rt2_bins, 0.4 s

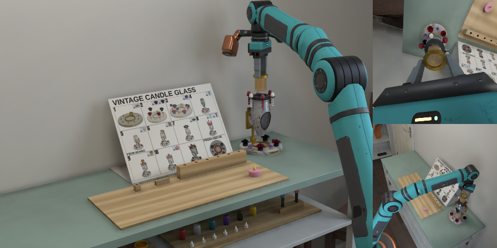R 864 -76 1100, 0 0 -100, -65 76 0, 55. Camera -759 833 1424, 90 -34 -27, -36 -93 -4

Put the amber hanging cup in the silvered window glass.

0 128 128 111 128 128 128 150
